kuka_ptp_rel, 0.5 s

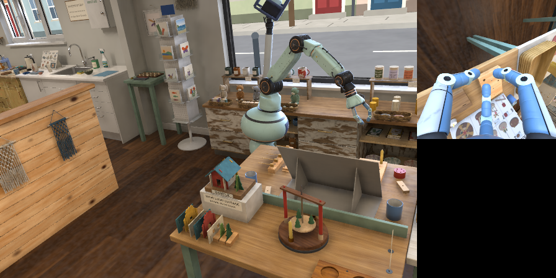R joints 41 29 90 11 25 14, 496 -430 180, 38 -32 -87, 36 -81 46, 27, tips 0 -22 146, 19 11 146, -18 10 146. Torso joints 282. Base. Camera 205 -2267 987, -28 86 -42, 96 24 -14

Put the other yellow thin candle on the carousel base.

PTP_REL {A1 0.06, A2 -0.08, A3 0.10, A4 0.15, A5 -0.04, A6 -0.17}
GRIP(27.4)
SET_base({forward 117.0, left -14.3, turn_left -9.47})
